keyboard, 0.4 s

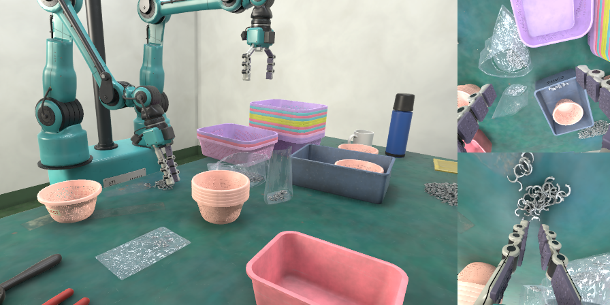R -169 360 928, 29 95 -14, 43 0 91, 17. L 101 71 1101, 0 100 0, 67 0 74, 116. Camera 1143, 1 29 96, 100 -2 0

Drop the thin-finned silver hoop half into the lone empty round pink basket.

R> f11
